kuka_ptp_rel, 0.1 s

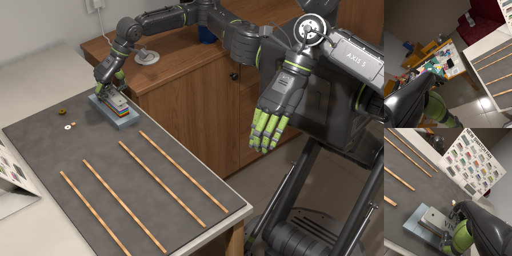R joints 106 120 -98 111 81 -62 2, 290 -579 920, -2 -4 -100, 98 -18 -1, 19, tips 17 23 107, 17 69 108, 6 45 63, -10 43 56, -22 42 51. L joints 131 36 -79 115 99 -101 80, 364 91 1190, 0 0 -100, -100 0 0, 96, tips 15 12 123, 21 -106 124, 4 -106 125, -13 -107 122, -28 -104 102. Torso joints 361. Base. Camera 1082 577 1945, -53 -54 -65, -67 74 -6

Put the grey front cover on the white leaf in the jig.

R: PTP_REL {A1 -0.07, A2 0.02, A3 -0.37, A4 0.03, A5 -0.16, A6 0.41, A7 0.08}
R: GRIP(3.6)
